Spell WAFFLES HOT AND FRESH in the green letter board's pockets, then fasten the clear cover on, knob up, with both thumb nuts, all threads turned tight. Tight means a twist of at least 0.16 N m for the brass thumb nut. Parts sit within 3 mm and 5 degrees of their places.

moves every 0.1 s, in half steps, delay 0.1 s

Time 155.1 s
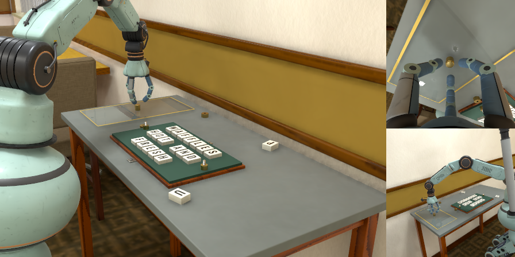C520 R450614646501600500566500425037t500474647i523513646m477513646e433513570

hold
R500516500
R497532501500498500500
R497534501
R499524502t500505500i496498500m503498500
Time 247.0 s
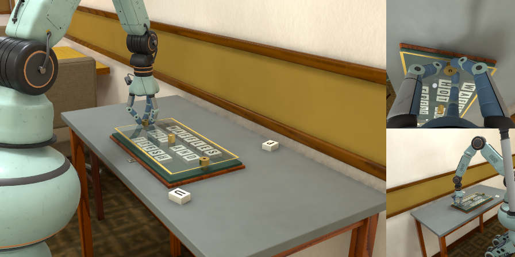C520 R464615584501600501600499498019t500482646i515499644m493518645e441481540

R500500493500574500500t501509496i487510497m498479496
hold
Rt501510495i489510498m495480497
hold
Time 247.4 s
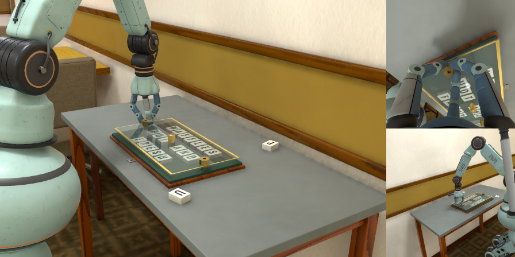C520 R464615584501600501590500457016t500482646i513499643m496517644e441481540

Rt501507497i493504499m497486498
R495496490500496500500t500502500i497502500m500496500
R496494491500490500500t500499500i501501500m499500500
R496494491497482501500t500497500i502502500m496501501
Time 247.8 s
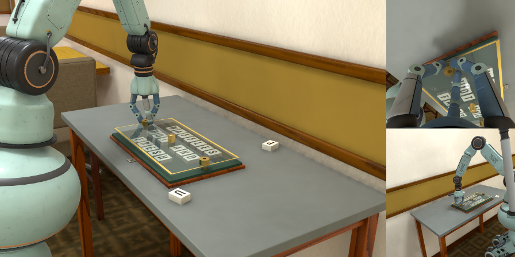C520 R464615584501600502592500460020t500481646i515498644m498519643e441481540

R497494493497478501500t500495499i503504499m494501500
R499496497500478500500t500490500i509510500m483502502
R501498498500484500500t500493500i510511500m480498502
R501500498500492500500t500496501i506514502m486497502
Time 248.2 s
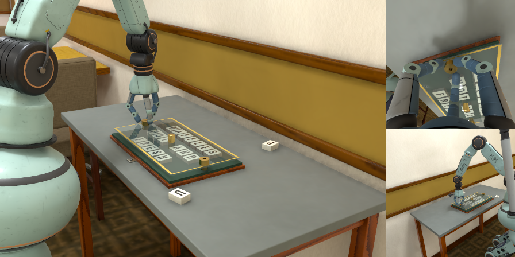C520 R464614583501600501596499473037t500472646i524507645m483520645e441481539

R500500500i501508502m493495502
Rm498497501
Ri498500500m499498500
Ri499499500m500499500
R500502500
